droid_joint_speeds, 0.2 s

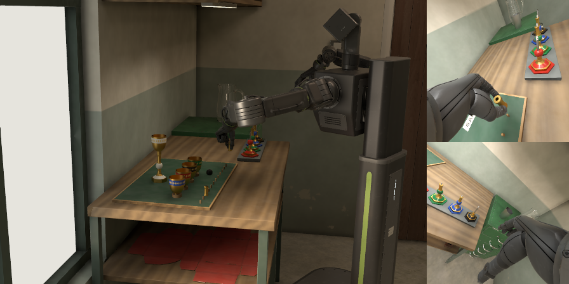R joints 142 88 -123 122 -91 70 -159, 441 -339 1030, 0 0 -100, 97 26 0, 81, tips 13 -10 103, 18 89 104, 3 90 105, -11 90 102, -24 88 86. L joints 59 80 -74 127 63 -45 41, 440 240 855, -6 -20 -98, -96 29 0, 3, tips 13 -28 104, 13 -51 105, 6 -37 56, -9 -35 50, -18 -34 45. Torso joints 647. Base. Camera -925 1949 1394, 63 -74 -23, -76 -65 1

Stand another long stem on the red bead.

[0.00, 0.01, 0.00, 0.01, 0.00, 0.01, 0.00, 0.00, 0.000, 0.000, 0.000, 0.000, 0.000, 0.000, 0.000, 0.000, 0.000, 0.000, 0.000, 0.000, 0.000, 0.000, 0.000, 0.30, -0.67, 0.03, -0.06, 0.05, -0.47, 0.07, 1.00, 0.000, -0.012, -0.006, 0.004, 0.014, -0.005, 0.000, -0.005, -0.011, 0.002, -0.003, -0.010, -0.002, -0.005, -0.005, 0.000, 0.000, 0.000, 0.00]
